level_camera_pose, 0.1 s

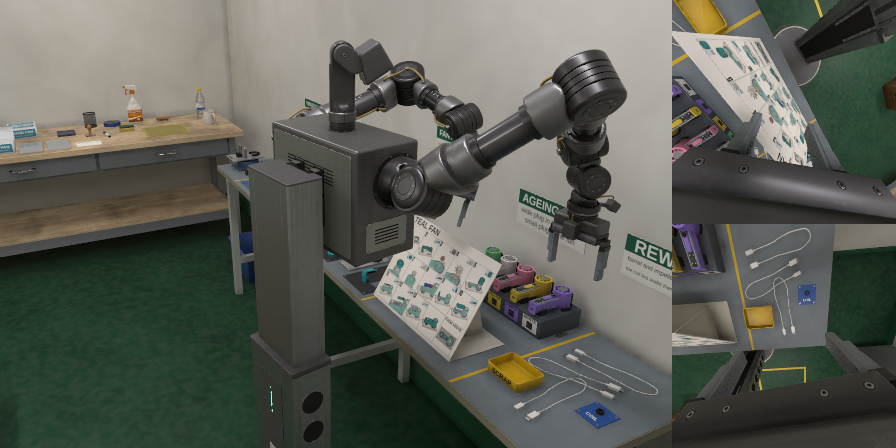R 538 615 1243, 0 100 0, 57 0 -82, 110. L 309 637 1586, -24 97 -9, -93 -20 30, 60. Base. Camera 1782, 0 38 92, 100 1 0
R635654561500600500557500418110 L577659647476597491407480530060 B500500500

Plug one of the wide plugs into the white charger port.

L584664655467593486406466499060
